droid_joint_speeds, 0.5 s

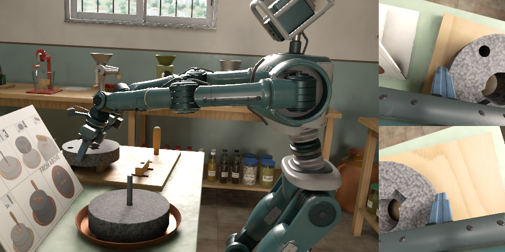R joints 85 3 -99 34 -101 60 -143, 709 -95 82, 42 -2 -91, -3 -100 1, 0. L joints 85 7 -100 37 -100 60 -144, 709 122 80, 41 2 -91, 1 -100 -2, 0. Torso joints 396. Base. Camera 266 1255 473, 7 -97 -22, -100 -9 5

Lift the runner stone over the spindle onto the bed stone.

[0.17, 0.10, 0.01, 0.25, 0.01, 0.15, 0.13, 1.00, 0.18, 0.08, 0.02, 0.23, 0.01, 0.16, 0.12, 1.00, 0.002, 0.001, 0.000, 0.000]
